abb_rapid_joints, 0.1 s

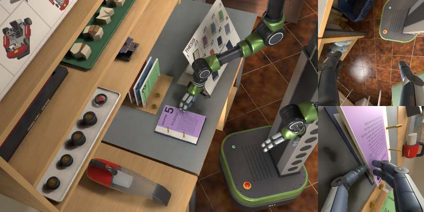R joints -9 -10 90 3 -71 -29, 477 -104 35, 61 44 -66, 51 41 75, 12, tips 0 -18 147, 12 11 145, -12 11 144. L joints 1 -51 132 0 -105 1, 137 223 118, 28 1 -96, -96 -3 -28, 126, tips 0 75 145, 12 -74 147, -12 -74 147. Torso joints 816. Base. Camera 670 798 1485, -4 -55 -84, -98 19 -8
T_ROB_R: MoveAbsJ [-8.8,-10.3,90.1,3.3,-71.4,-29.3], vmax, fine, tool0;
T_ROB_R: g_MoveTo 11.6;
T_ROB_R: Set_thumb [0.0,-18.0,146.7];
T_ROB_R: Set_index [11.5,10.7,144.5];
T_ROB_R: Set_middle [-11.5,10.9,143.9];
T_ROB_L: MoveAbsJ [1.2,-51.4,132.2,0.2,-104.6,0.7], vmax, fine, tool0;
T_ROB_L: g_MoveTo 126.1;
T_ROB_L: Set_thumb [0.0,75.2,145.4];
T_ROB_L: Set_index [11.5,-74.1,146.5];
T_ROB_L: Set_middle [-11.5,-74.1,146.5];
Set_torso [816.2];
Set_base [0.0,0.0,0.0];

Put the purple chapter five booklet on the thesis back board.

T_ROB_R: MoveAbsJ [-7.2,-11.8,93.9,3.2,-73.8,-31.0], vmax, fine, tool0;
T_ROB_R: g_MoveTo 12.4;
T_ROB_R: Set_thumb [0.0,-18.2,146.5];
T_ROB_R: Set_index [11.5,11.3,144.5];
T_ROB_R: Set_middle [-11.5,11.5,143.9];
T_ROB_L: MoveAbsJ [1.3,-51.4,132.1,0.1,-104.6,0.6], vmax, fine, tool0;
Set_base [-0.1,0.0,0.0];
